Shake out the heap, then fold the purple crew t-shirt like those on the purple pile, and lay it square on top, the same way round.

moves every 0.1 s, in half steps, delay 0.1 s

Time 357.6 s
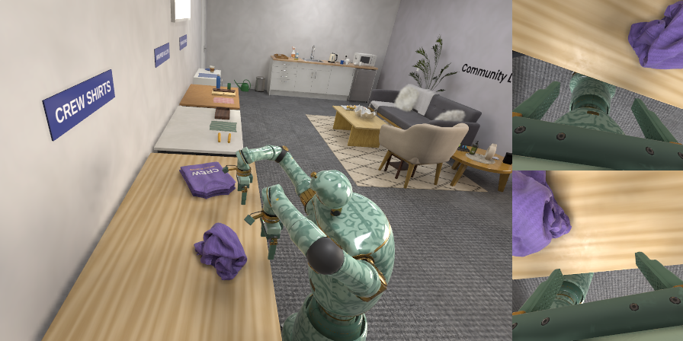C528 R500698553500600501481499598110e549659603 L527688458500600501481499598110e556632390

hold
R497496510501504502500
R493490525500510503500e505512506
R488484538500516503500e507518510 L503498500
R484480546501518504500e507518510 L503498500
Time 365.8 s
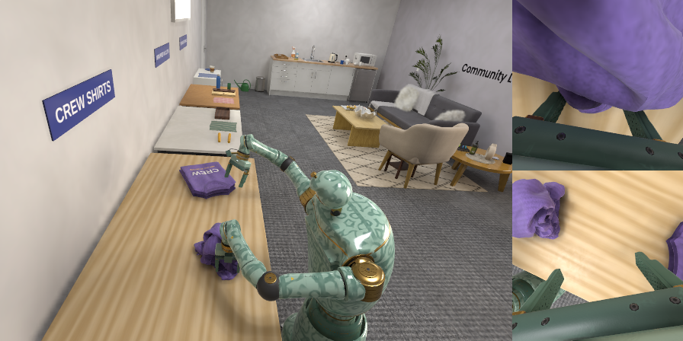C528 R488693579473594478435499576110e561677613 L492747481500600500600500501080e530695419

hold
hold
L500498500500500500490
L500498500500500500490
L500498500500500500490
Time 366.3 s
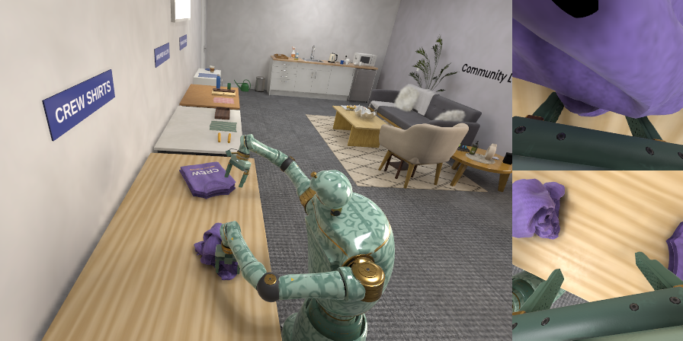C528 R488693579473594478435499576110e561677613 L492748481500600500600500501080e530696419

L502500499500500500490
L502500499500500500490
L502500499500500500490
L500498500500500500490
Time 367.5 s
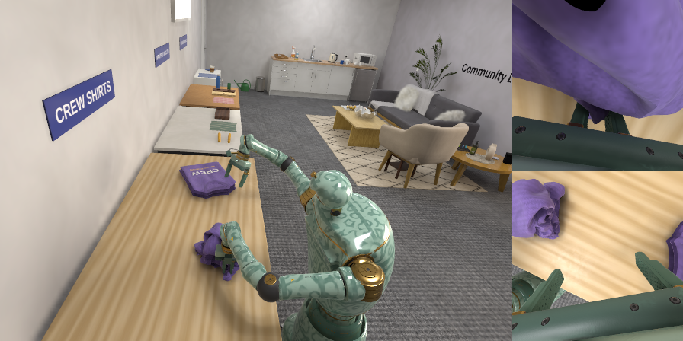C528 R488693579473594478435499576110e561677613 L492748481500600500600500501020e530697419

L500498500498500501494
L500500500498500501494
L503500500500500500500
hold
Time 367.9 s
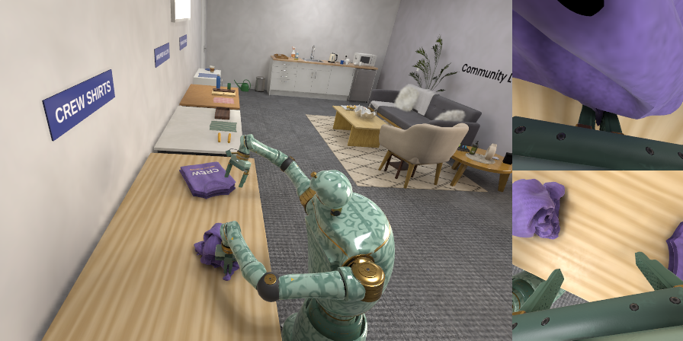C528 R489693579473594478435499576110e561677613 L492748481500600500600500501007e530696419

hold
L500500500
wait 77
R502500499498498501500 L502482499
R500500497497496502500 L502462496503498500500
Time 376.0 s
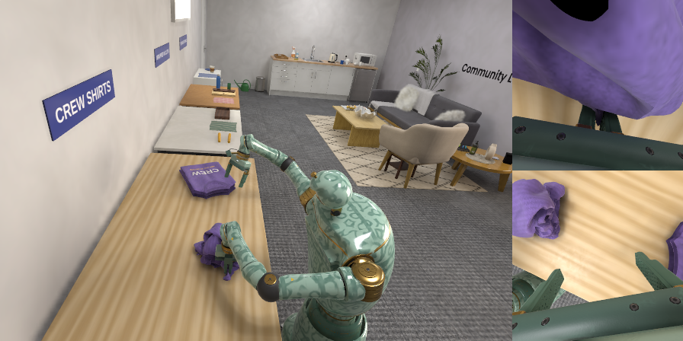C528 R489693579473594478435499576110e561677613 L492748481500600500600500501007e530696419

R501500494497494502500 L504448495506496501500
R500500493497492502500 L505442494506496501500
R500502490497490502500 L505432494507498500500
R500502490495490504500 L505426494507498500500
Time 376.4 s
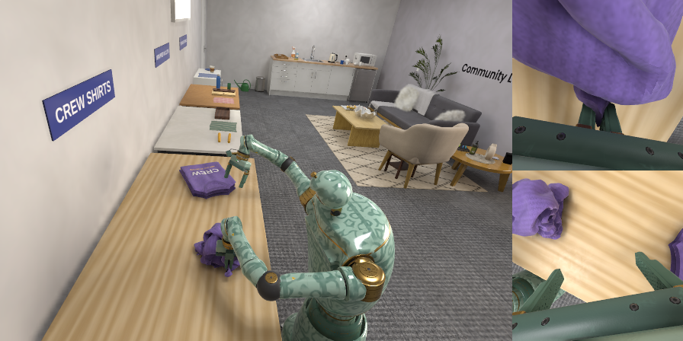C528 R488693578473593475432500573110e562678613 L493739480499600503600501503007e529691416

R500502490495490504500 L505422494507496500500
R499500491495490504500 L505420494507496500500
R499502491495488504500 L505418494507496500500e504456485
R500502490495488504500 L507418493507496500500e503458490
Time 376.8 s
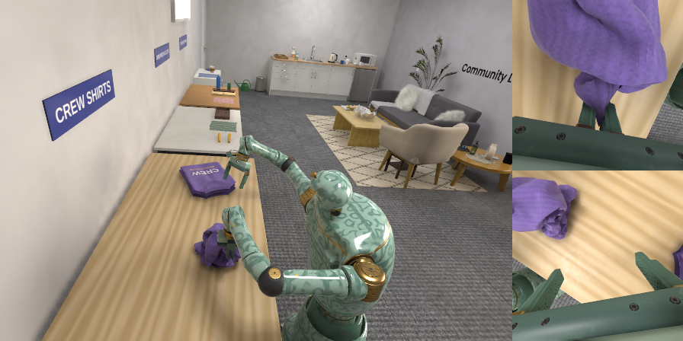C528 R488694576473591470426500568110e562678613 L494722479499600508600501505007e529681412

R500502490495490504500 L505420494507496500500
R500500490496490505500 L505424494507496500500
R499500491496490505500 L505432494506496501500
R500500493495492504500 L505438494506496501500
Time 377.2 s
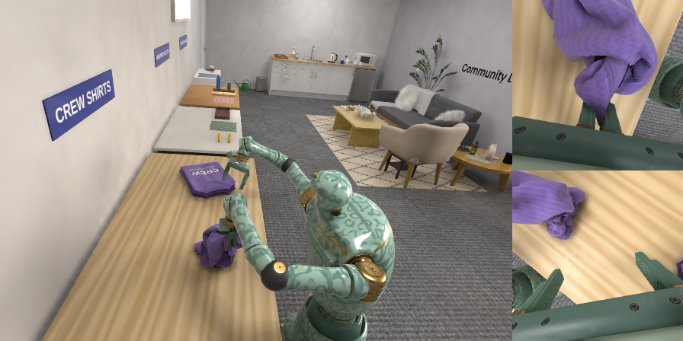C528 R487695574473590465421500561110e563679613 L495706477499599513600500508007e530671409

R501502494497494502500 L504446495504498499500
R501502494497494502500 L503452498504498499500
R500500493497494502500 L500456500508496501500
R499500491496492501500 L497456502515494504500
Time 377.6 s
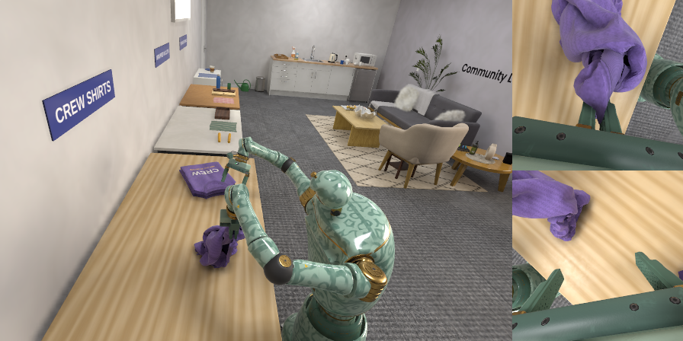C528 R487695573473588461418500557110e563679613 L495694476499599517600500510007e532664409

R499500488496490501500 L494450502519492506500
R498500487495490504500 L492442503522490506500
R497500485494488505500 L494434505525490507500
R497502485492488503500 L492426506526490506500
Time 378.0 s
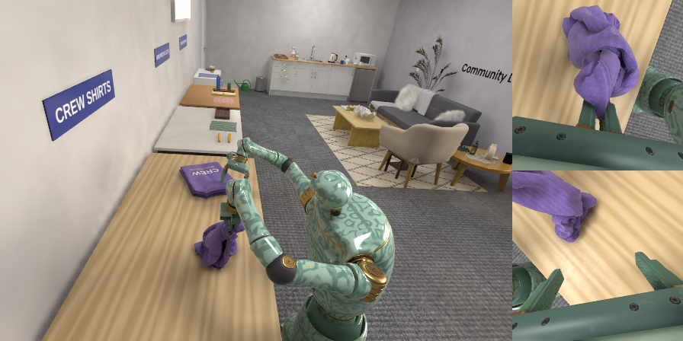C528 R486695570475587457414501551110e562679613 L494683477494596529599502516007e533661406

R497502485492486503500 L492422506529488506500
R496502484494486505500 L490420507530486508500
R497500482492486506500 L491420504530488508500
R497500482491486504500 L491422504527488507500
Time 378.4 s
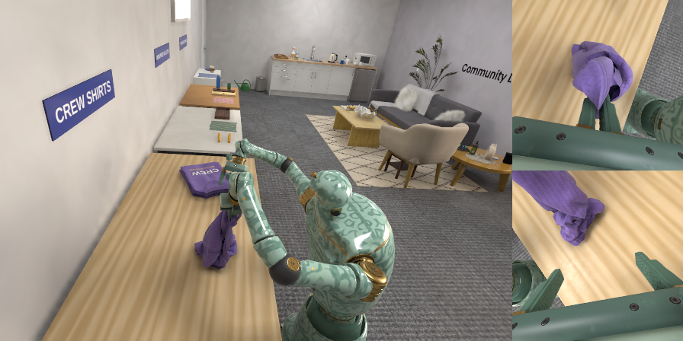C528 R485696567477583450409501542110e561679613 L492668478486587547597502525007e535658402

R498502487492488503500 L491428504525488507500
R498500487494490502500 L492434503525490507500
R499500488495490504500 L494444502522492506500
R500500490497492502500 L496454501516494506500
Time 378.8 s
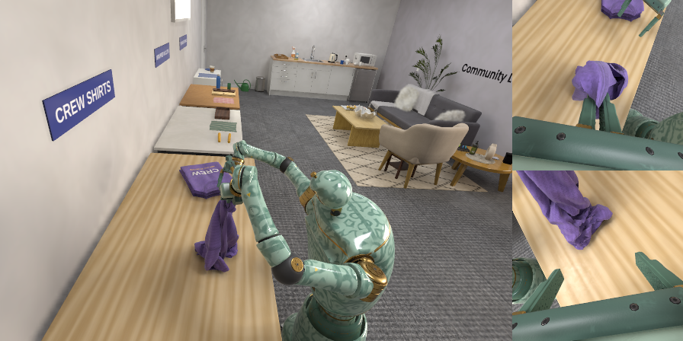C528 R485697564480580443406501534110e560679612 L489652479478576561595501532007e536655401

R499500496 L498472501510496503500
hold
hold
hold
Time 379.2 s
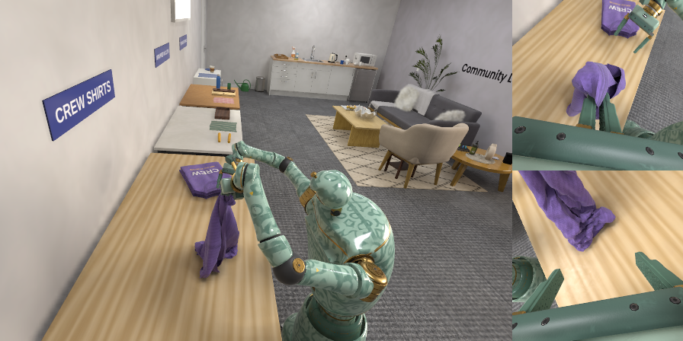C528 R484697563482579441405500530110e559678612 L489646479475571566594500535007e537655400

hold
hold
hold
hold
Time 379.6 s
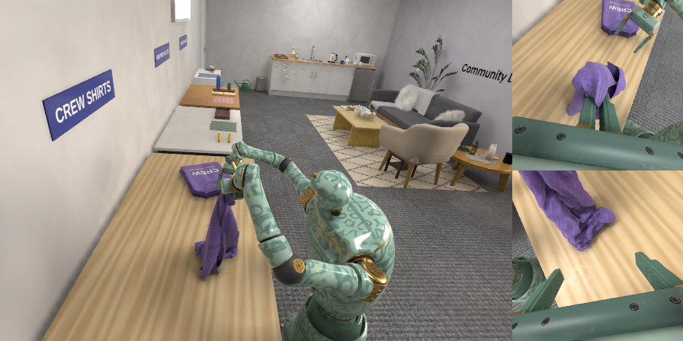C528 R484697563482579441405500530110e559678612 L489646479475571566594500535007e537655400

hold
hold
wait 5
R503496500 L503494500
R504488499498498501500e503490500 L503488500e502494506
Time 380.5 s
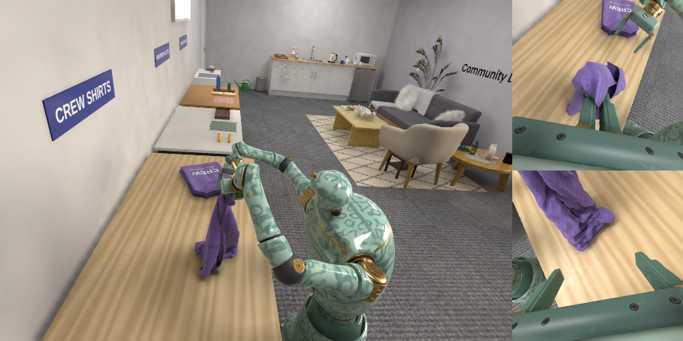C528 R484697563482579441405500530110e559678612 L489646479475571566594500535007e537655400

R504480499e503480500 L503478500e505486506
R503472500e503472500 L506472501e509476506
R503468500e502468499 L504468499e512470506
R502462499e502464499 L503462500e513462508
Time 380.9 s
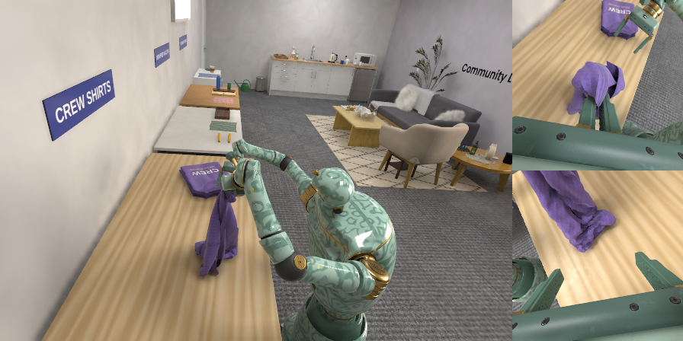C528 R485693563482578441404500529110e560675612 L489642479475571566594500535007e538651401

R502456499e500464500 L503454500e514458512
R503458500e500466497 L503458500e513462511
R502464499e502468499 L503462500501498502500e510466507
R502470499e503470498 L502468499e509468506
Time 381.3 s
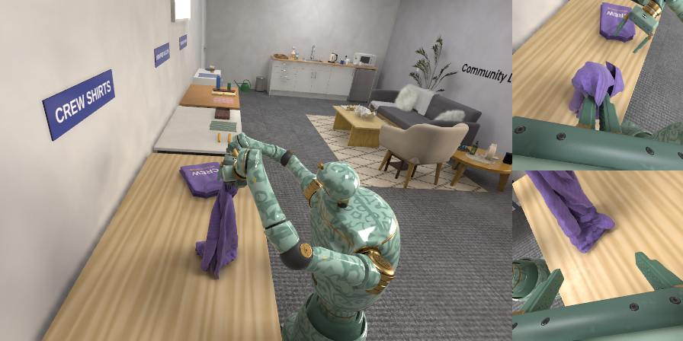C528 R485684563482578441404500529110e560667611 L489634479475571566594500535007e541643404

R502470499e503468500 L502468499e510468507
R502468499e503470498 L502468499e509468509
R502468499e503470500 L503470500e509468509
R501470502e503470498 L503468500e509468509
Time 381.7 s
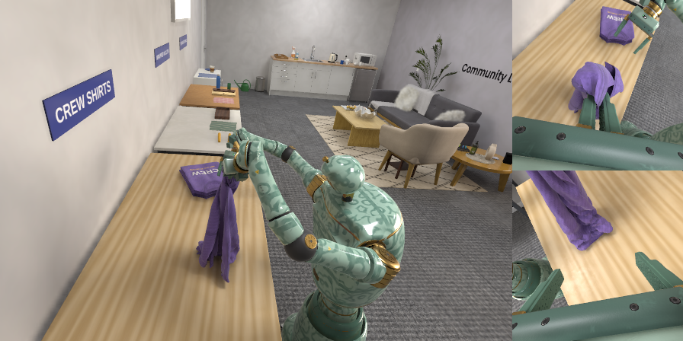C528 R485678563482578441404500529110e560661611 L489627479474571566593500536007e543636405

R501466502e503468500 L502466499e510466510
R502470499e504470499 L502468499e509470509
R502468499e503472498 L502468499e509468509
R500468500e503470498 L502468499e509466509
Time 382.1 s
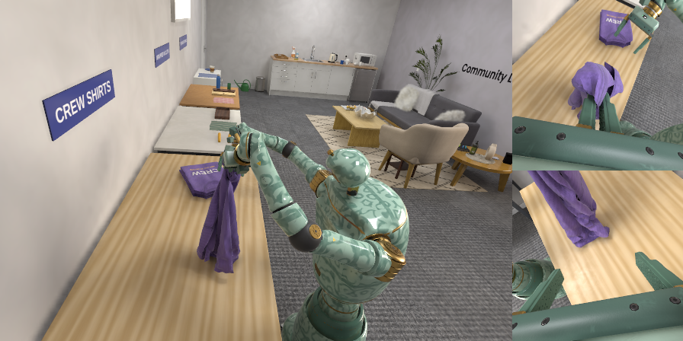C528 R485671563482578441404500529110e560654610 L490621479474571566593500536007e545630407

R501466502e503466498 L503464500e510464510
R502464499e503464498 L503462500e510464510
R502458499e503460498 L502456499e513456511
R502458499e503458498 L502458499e511454512
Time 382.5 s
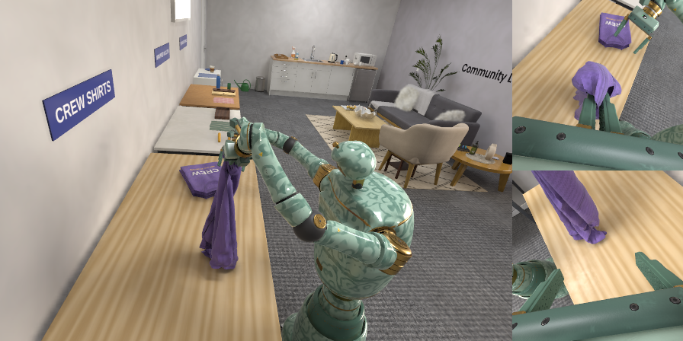C528 R485664563482578441404500529110e561647610 L490614479474571566593500536007e547622410

R502458499e503460498 L500458500e512456513
R500460500e503462498 L500460500e511458512
R500458500e503462498 L500458500e511458512
R502458499e503460498 L502458499e511458512
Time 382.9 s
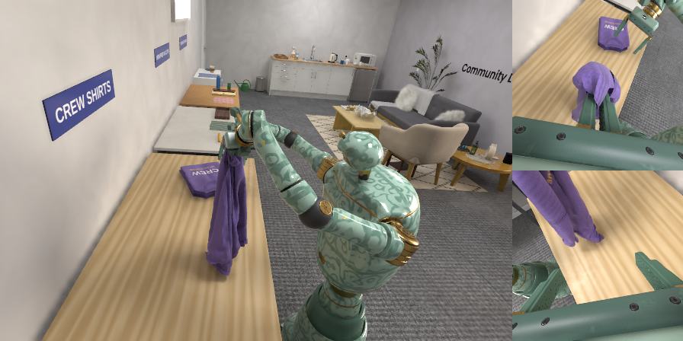C528 R485656563482578441404500529110e561638609 L489605479475571566593500536007e550613412

R502462499e503464498 L502462499e508460511
R500464500e503464498 L502462499e508460511
R500462500e503462498 L500460500e509458513
R500462500e503464498 L500460500e509460513
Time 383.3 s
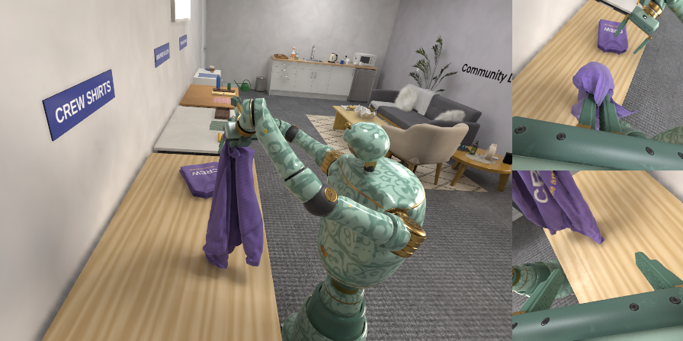C528 R485648563482579441404500529110e561630608 L489597479474571566593500536007e552604415

R502462499e502466499 L502460499e508460511
R502460499e500464497 L502460499e508458511
R502460499e500464497 L502460499e509456513
R500464500e500468497 L502462499e508460511
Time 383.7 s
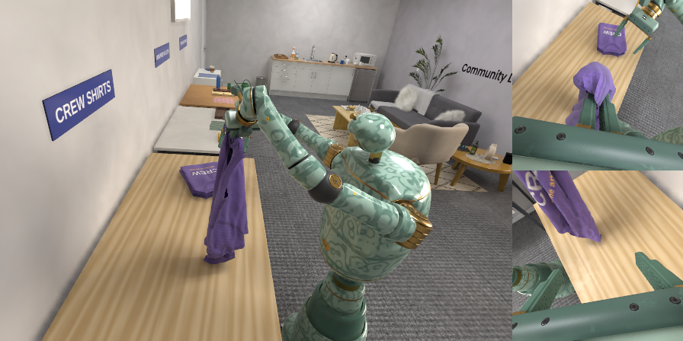C528 R485640563482579441404500529110e561622607 L489589479475571566593500536007e554595418

R500468500e502468499 L500466500e507464510
R500464500e502468499 L500464500e507462510
R502462499e500466497 L502462499e508460511
R502466499e502468499 L502464499e507462510
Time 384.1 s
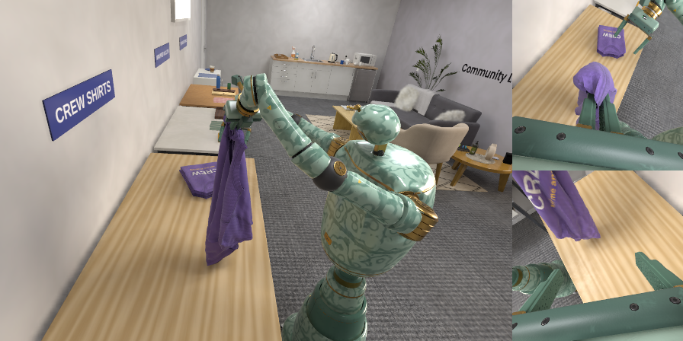C528 R484632563482579441404500530110e561615607 L489582479474571566593500536007e556587420

R502466499e502468499 L502464499e505462511
R500464500e500468497 L500464500e505462511
R500462500e500466497 L500462500e507456513
R503462500e500466497 L500462500e507458510
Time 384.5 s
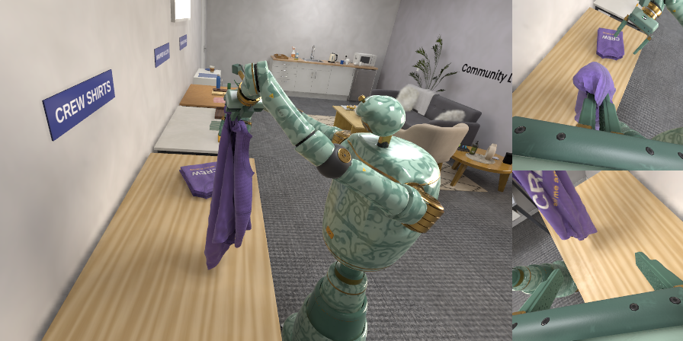C528 R484625563482579441404500529110e561608606 L489574479475571566593500536007e558579423

R503460500e500464497 L502458499e508454511
R502460499e500464497 L502460499e508456514
R499464498e500466497 L502462499e508458514
R500468500e500470497 L500466500e504464509
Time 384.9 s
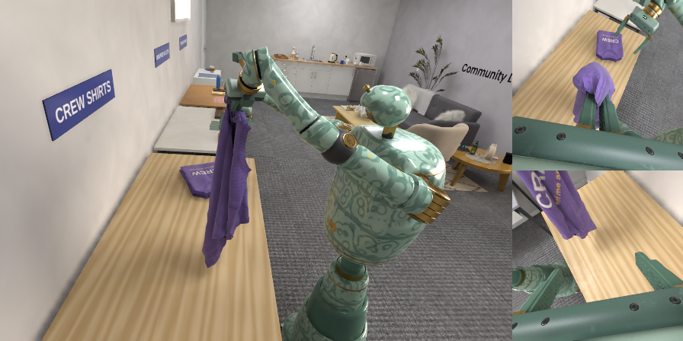C528 R485617563482579441404500529110e561600605 L489566479475571566593500536007e559569426

R500466500e500470497 L500464500e506460508
R502462499e499468498 L500462500e508456511
R502462499e499468498 L502460499e507456513
R502464499e499468498 L502462499e504458509
